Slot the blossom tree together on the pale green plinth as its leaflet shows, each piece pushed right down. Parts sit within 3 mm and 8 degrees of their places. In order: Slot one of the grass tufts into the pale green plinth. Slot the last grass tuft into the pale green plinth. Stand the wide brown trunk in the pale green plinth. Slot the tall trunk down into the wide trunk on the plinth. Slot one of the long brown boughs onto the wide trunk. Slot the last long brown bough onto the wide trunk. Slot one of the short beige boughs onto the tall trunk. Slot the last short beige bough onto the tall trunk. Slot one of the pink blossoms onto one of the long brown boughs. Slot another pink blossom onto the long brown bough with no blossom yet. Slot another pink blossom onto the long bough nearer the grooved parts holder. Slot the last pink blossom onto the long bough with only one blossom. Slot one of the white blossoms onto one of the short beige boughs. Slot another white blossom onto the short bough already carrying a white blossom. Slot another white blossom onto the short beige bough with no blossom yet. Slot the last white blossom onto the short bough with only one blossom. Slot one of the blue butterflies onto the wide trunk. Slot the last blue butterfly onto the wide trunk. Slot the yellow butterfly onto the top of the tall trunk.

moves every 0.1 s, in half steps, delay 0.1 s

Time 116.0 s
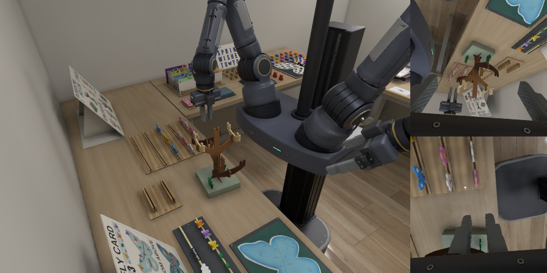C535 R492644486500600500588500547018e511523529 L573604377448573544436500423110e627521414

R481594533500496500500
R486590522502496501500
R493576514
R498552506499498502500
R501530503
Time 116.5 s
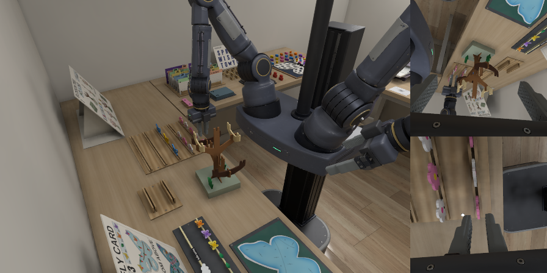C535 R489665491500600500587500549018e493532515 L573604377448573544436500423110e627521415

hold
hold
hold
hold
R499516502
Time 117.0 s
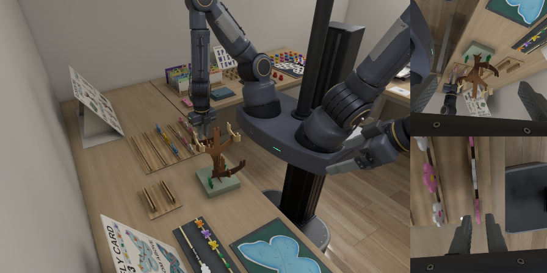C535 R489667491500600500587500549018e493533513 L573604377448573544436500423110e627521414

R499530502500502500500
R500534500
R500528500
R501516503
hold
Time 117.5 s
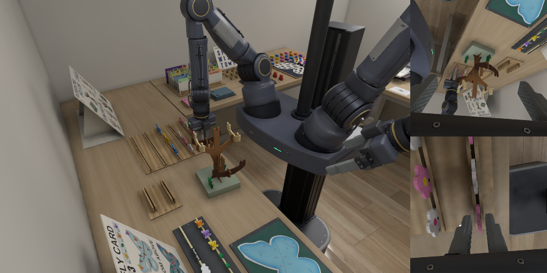C535 R488674491500600500587500549018e489538501 L573604377448573544436500423110e627521414

hold
R502500501502500501482
hold
R500498500500500500500
hold
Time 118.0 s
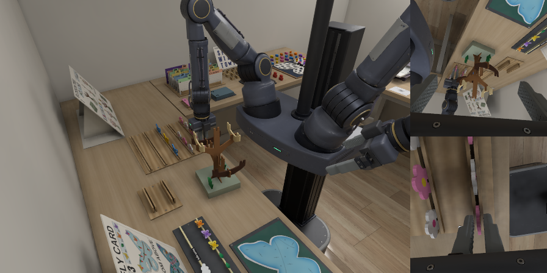C535 R489674491500600500587500549004e489538500 L573604377448573544436500423110e627521414

hold
R502500501
R502498501
R502492501
R502484501
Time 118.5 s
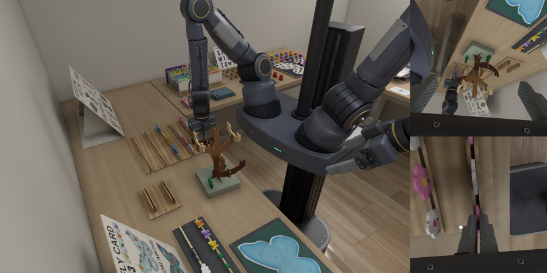C535 R489674491500600500587500549003e489538502 L573604377448573544436500423110e627521414

R502468501
R500450500
R501428498500502500500
R504410493
R505400484500502500500
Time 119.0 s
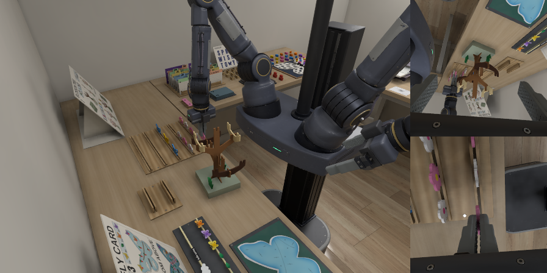C535 R489658490499600500588501548003e499529521 L573604378448573544436500424110e627521414

R504398476
R504396464498504499500
R508402455
R510406444501502498500
R510412437501502498500
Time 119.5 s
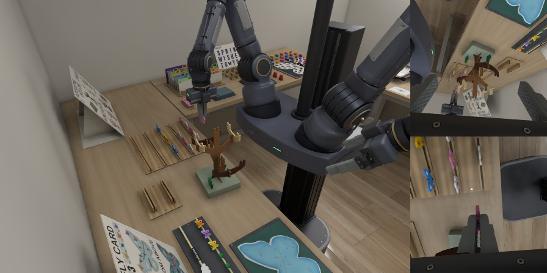C535 R490632481499600500589501546003e517522533 L573604378448573544436500423110e627521414

R509420427500504500500
R510428418500504500500
R512438409500504500500
R511448402498504499500
R514460399498504499500
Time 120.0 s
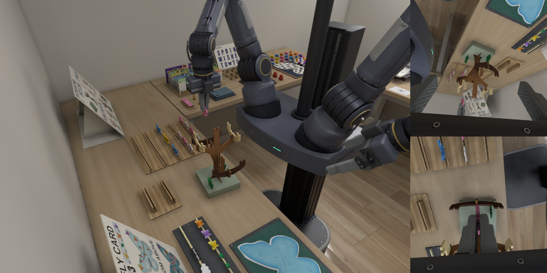C535 R493614459500600500590500543003e514522526 L573604377448573544436500423110e627521415

R515472397
R514484394500502500500
R515496393499504502500
R515510397
R514524402497502501500
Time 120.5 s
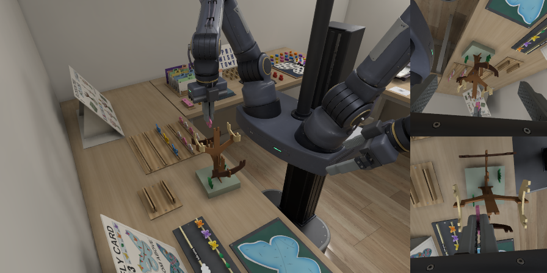C535 R497611431499600501591500540003e505526504 L573604377448573544436500423110e627521415

R512542405498504499500
R511558414
R510570437
R506574461499502502500
R503562481
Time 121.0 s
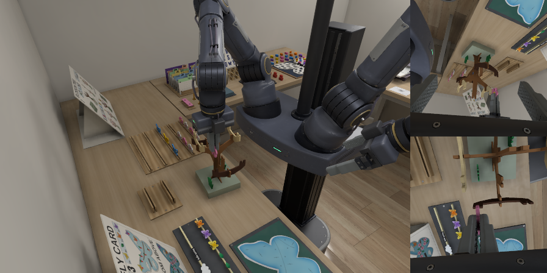C535 R499627411500600501592500538003e501536482 L573604377448573544436500423110e627521415

R500540493
R499520502
R499506504
hold
hold
R501498506497500501500
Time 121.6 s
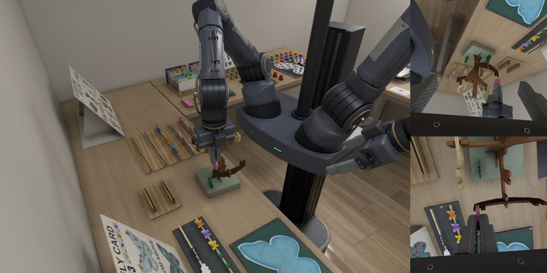C535 R500632410500600501592500538003e500538479 L573604377448573544436500423110e627521415

R502498508
R502504508
R499512504
R499516502
R501516503
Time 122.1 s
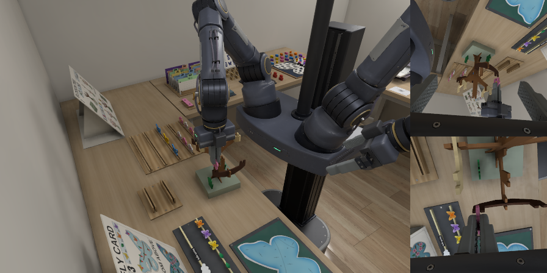C535 R500634410499600500592501538003e500538479 L573604377448573544436500423110e627521415

R501518503
R501520503
R501522503
R501518503
R501510503
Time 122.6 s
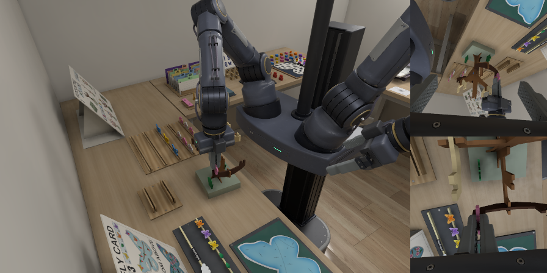C535 R500639410499600500593501538003e499540477 L573604377448573544436500423110e627521415

hold
R501500503501500498500
hold
hold
R502498501500500500515
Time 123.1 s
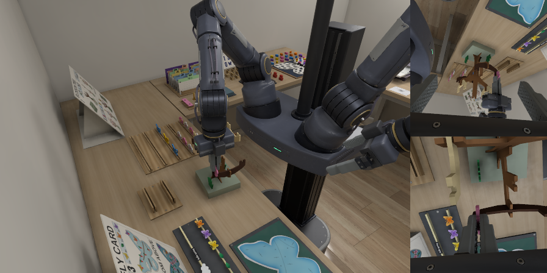C535 R499640410500600500593500538003e499541477 L573604377448573544436500423110e627521415

hold
hold
hold
hold
hold
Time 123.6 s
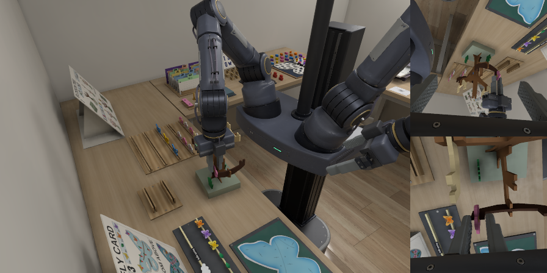C535 R500640410500600500593500538018e499541477 L573604377448573544436500423110e627521415

R501496503
R501482503
R499464504
R498440511499498502500
R493422522
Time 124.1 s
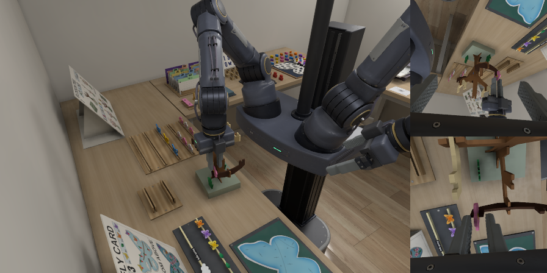C535 R499636410500600500592500538018e500538480 L573604377448573544436500423110e627521415

R484420547500498500500
R474434572
R469452592500496500500
R467472598500496500500
R465490601
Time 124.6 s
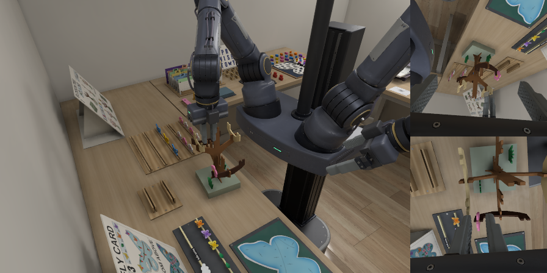C535 R494619426499600500591501541018e502529500 L573604377448573544436500424110e627521415

R463502605501498498500
R464512603501496498500
R464520603500496500500
R465526597500496500500
R465534597
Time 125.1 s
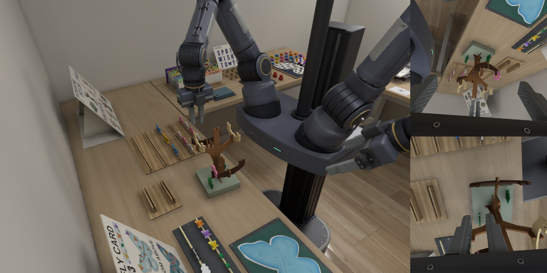C535 R484622453500600499590500543018e505525519 L573604377448573544436500423110e627521414

R467540598500496500500
R469546595
R470554590500498500500
R470562586502496501500
R472570580
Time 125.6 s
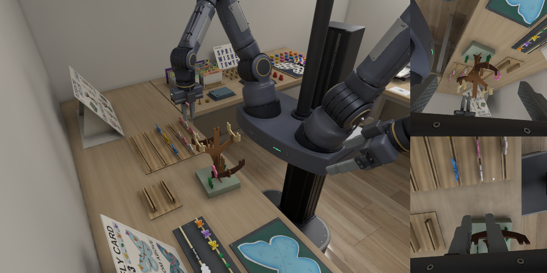C535 R475634477501600499589500546018e506525528 L573604377448573544436500423110e627521414

R474572572500498500500
R479580565499498502500
R483588556499496502500
R488590540
R491582525500498500500
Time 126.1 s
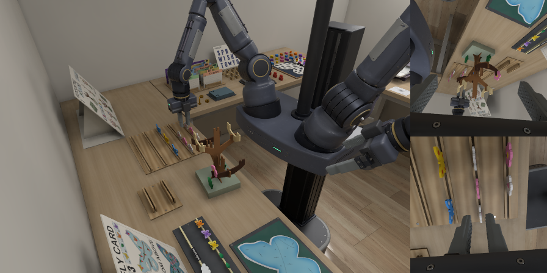C535 R469655493500600499588500548018e494533527 L573604377448573544436500423110e627521414

R496562514
R500540507
R501518503
R502506501
hold
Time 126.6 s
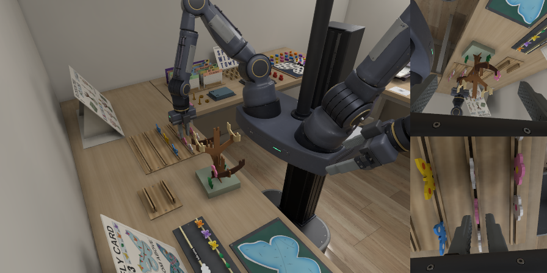C535 R468668496500600499587500549018e487538524 L573604377448573544436500423110e627521415

hold
hold
hold
R499512502502500501500
R497526501
R497530501
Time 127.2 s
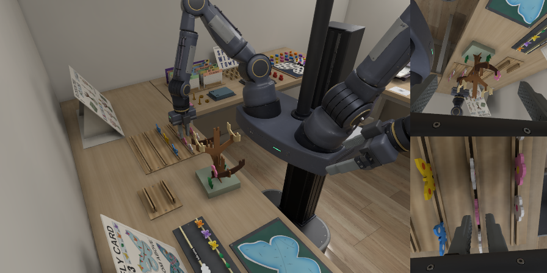C535 R468670496500600500587500549018e485540522 L573604377448573544436500423110e627521414

R499524502
R501514503
R502504501
hold
R500498500500500500481
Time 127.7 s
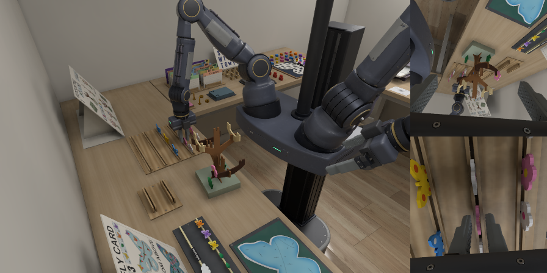C535 R467674496500600500587500549018e483542520 L573604377448573544436500423110e627521415

hold
hold
hold
hold
hold
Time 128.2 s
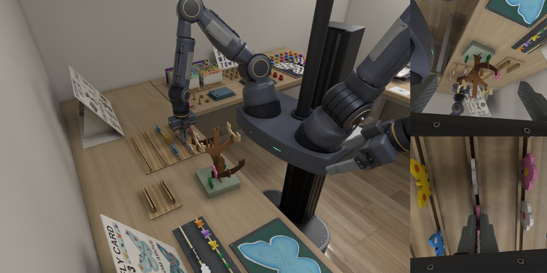C535 R467674496500600500587500549004e483543520 L573604377448573544436500423110e627521415

R502498501
R502492501
R502484501
R503468499
R504454493
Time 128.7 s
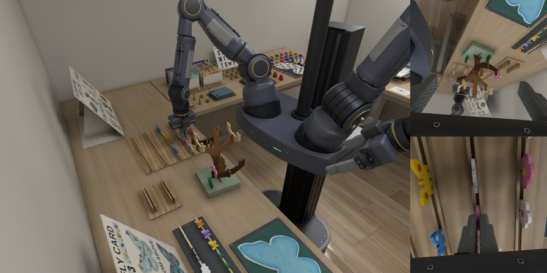C535 R467671496500600500587500549003e485540521 L573604377448573544436500423110e627521415

R509436475500502500500
R517424456500504500500
R522420440500506500500
R524422430500506500500
R526426424500506500500
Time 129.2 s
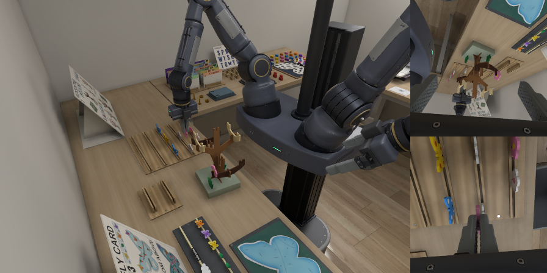C535 R471652483499600500589501545003e497530523 L573604377448573544436500423110e627521414

R527430422500506500500
R529432419500508500500
R528438420
R528444420498506499500
R526456428498506499500
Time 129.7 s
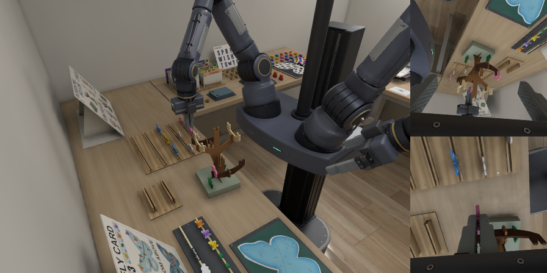C535 R479635462499600500592500540003e502527518 L573604377448573544436500423110e627521414

R520476448
R513492466e489508481
R507500483
hold
hold
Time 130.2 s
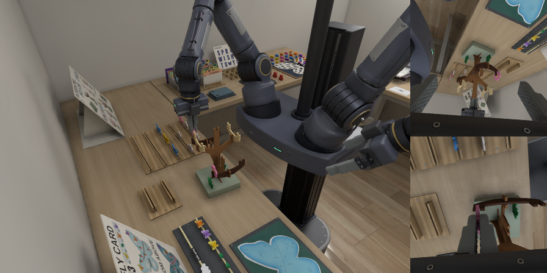C535 R481632454500600500592500539003e501527514 L573604377448573544436500423110e627521415

hold
R501506503
R499514504498502499500
R501518506
R501516503
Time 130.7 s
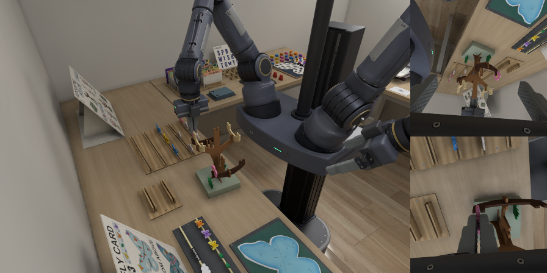C535 R481635454500600499592500538003e500528513 L573604377448573544436500423110e627521414

R502518501
R502520501
R502522501502500501500
R501518503
R502510501
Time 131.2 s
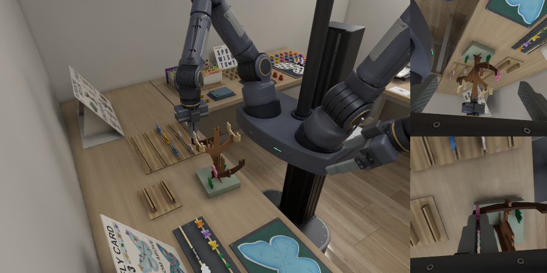C535 R481640454500600500592500538003e498530510 L573604377448573544436500423110e627521414

hold
hold
R501498503
R501498503500500500515
hold
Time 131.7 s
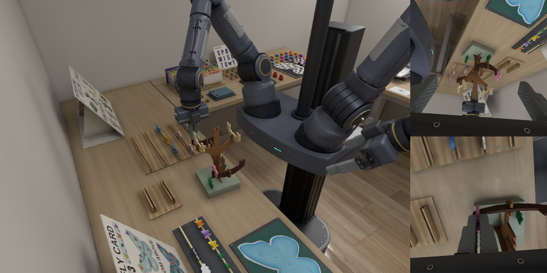C535 R481640454500600500592500538003e498530510 L573604377448573544436500423110e627521415

hold
hold
hold
hold
R501496503
R501484503
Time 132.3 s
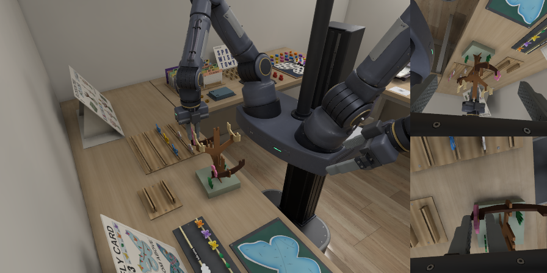C535 R481640454500600500592500538018e498530510 L573604377448573544436500423110e627521415

R501470506
R496462528500498500500
R489464557
R481484583498498499500
R479504598500496500500
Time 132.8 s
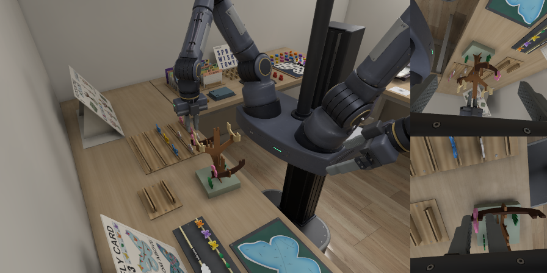C535 R480633461500600500592500539018e504526520 L573604377448573544436500424110e627521415

R476518606500496500500
R476524606500496500500
R477528604500496500500
R478530603500496500500
R478532603500496500500
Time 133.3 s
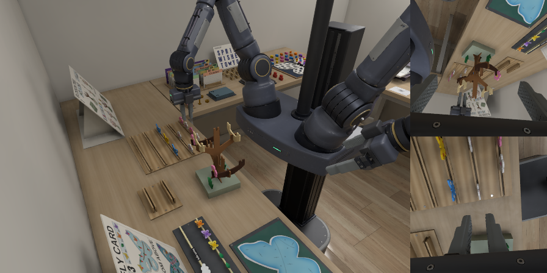C535 R473639488500600500591500542018e509525532 L573604377448573544436500423110e627521414

R478534603502496501500
R478536603502496501500
R479538598502496501500
R477542600500496500500
R479544598500496500500
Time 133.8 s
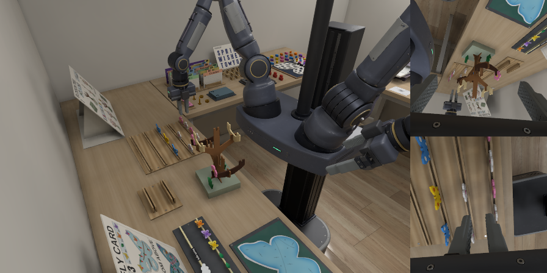C535 R467648514500600500589500546018e507527538 L573604377448573544436500423110e627521414

R479546598500496500500
R478548591502496501500
R482550582
R487552568501498503500
R492542545499498502500
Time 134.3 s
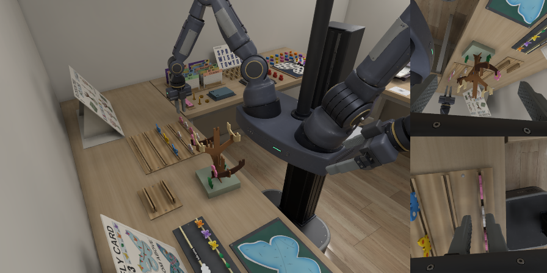C535 R462661538500600500588500548018e498535545 L573604378448573544436500423110e627521414

R495532526
R498516511
R501504503
hold
hold
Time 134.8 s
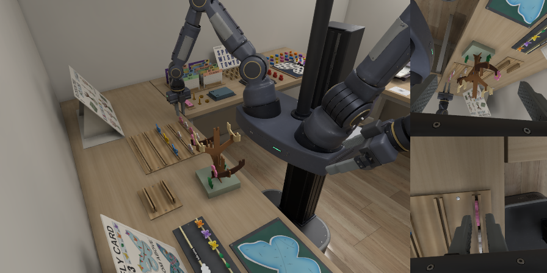C535 R461667543500600500587500549018e495538547 L573604378448573544436500423110e627521414

hold
hold
R501500498
hold
R501498498
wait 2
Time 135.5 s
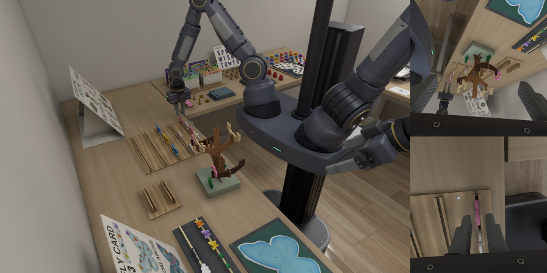C535 R460667542500600500587500549018e495538547 L573604378448573544436500423110e627521414

hold
R501516498
R501530496501500498500
R499534497
R502528501
R502516501
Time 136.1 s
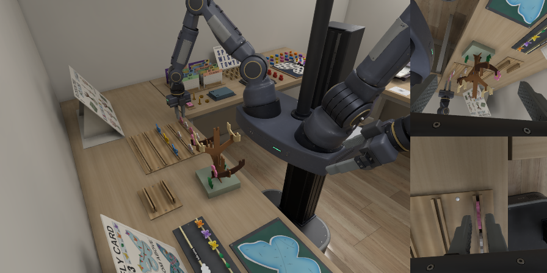C535 R460673542501600500587499549018e490543546 L573604378448573544436500423110e627521414

R502504501
hold
R503500499502500501481
hold
hold
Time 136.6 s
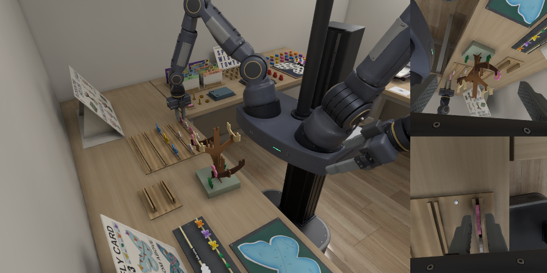C535 R460674542500600501587499549016e489543545 L573604378448573544436500423110e627521414

R502498501
hold
R502492501
R502482501
R505466496
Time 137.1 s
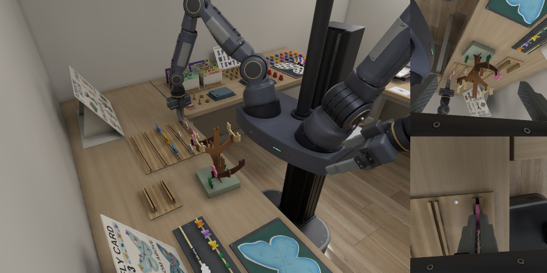C535 R460673542500600501587499549003e490542545 L573604378448573544436500423110e627521414

R509452487
R522440462498502499500
R535434439
R544432421500504500500
R549438415
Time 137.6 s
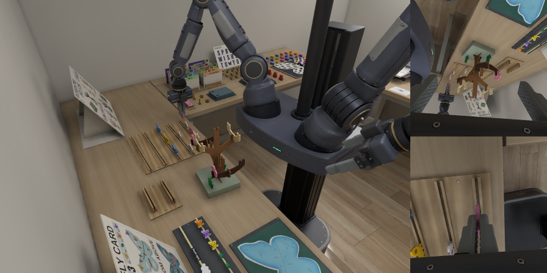C535 R465660532500600500588500548003e502531540 L573604378448573544436500423110e627521414

R553442413500504500500
R553444413498504499500
R552448410498504499500
R553450408498504499500
R552454410500504500500
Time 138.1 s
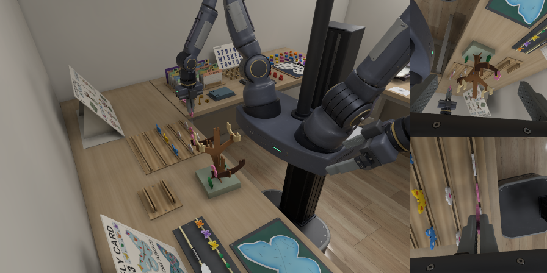C535 R479645509500600501589500545003e516523537 L573604378448573544436500423110e627521414

R553454405500504500500
R553458405498504499500
R554460406498504499500
R555464405498504499500
R555468402
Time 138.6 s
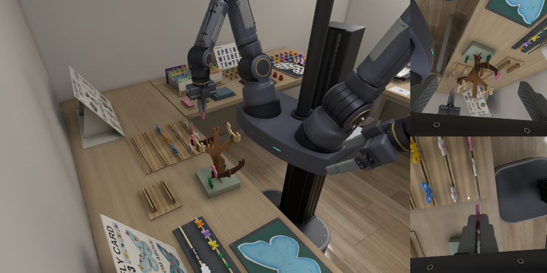C535 R493634485499600501591500541003e519521534 L573604378448573544436500423110e627521414

R551478407499504497500
R549486415
R534502441498502499500
R519514467
R509512487
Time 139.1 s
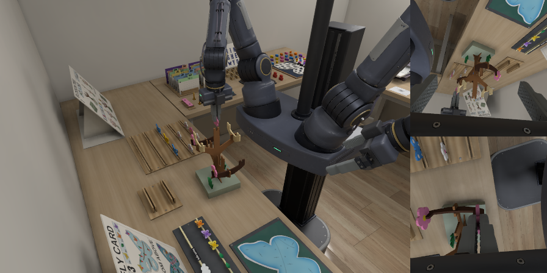C535 R504631464500600501592500539003e511522523 L573604377448573544436500423110e627521415

hold
hold
R501500503
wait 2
R501500503
R499500504
hold
